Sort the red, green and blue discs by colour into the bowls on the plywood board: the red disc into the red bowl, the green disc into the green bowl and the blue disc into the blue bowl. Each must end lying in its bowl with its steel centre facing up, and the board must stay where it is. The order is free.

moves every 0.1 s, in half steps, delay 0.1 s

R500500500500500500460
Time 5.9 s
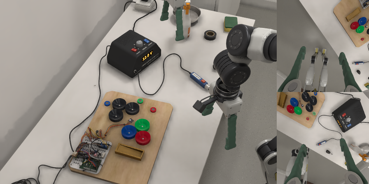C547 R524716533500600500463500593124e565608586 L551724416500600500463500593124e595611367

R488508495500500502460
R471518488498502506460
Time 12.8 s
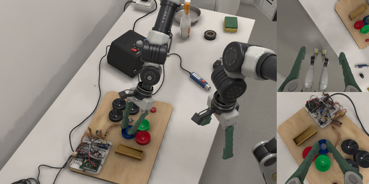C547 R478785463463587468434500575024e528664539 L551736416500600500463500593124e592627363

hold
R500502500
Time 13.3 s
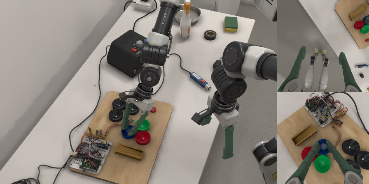C547 R478786464464587468433500575024e528665539 L551736416500600500463500593124e592627363

hold
hold
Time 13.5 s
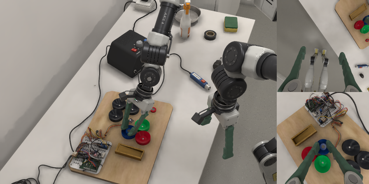C547 R478786464463587468434500575026e528665539 L551736416500600500463500593124e592627363

hold
hold
R502486500500498500500
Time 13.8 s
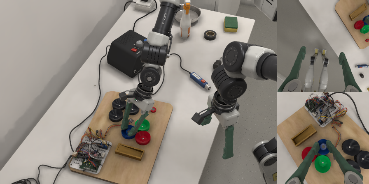C547 R478786464463587468434500575026e528665539 L551736416500600500463500593124e592627363

R504468506
R509460535500496500500e510472549
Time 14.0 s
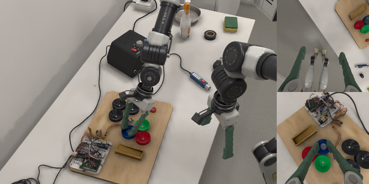C547 R479785464463587468434500575028e528664540 L551736416500600500463500593124e592627363

R517466565502492500512e518472578
R522480584500490500500
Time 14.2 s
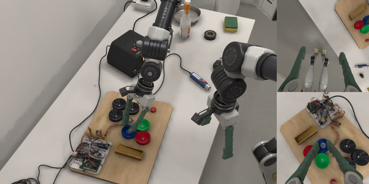C547 R480780467464587467433500574028e529661545 L551736416500600500464500593124e592627363

R523494590500490498500
R523498592500490498500
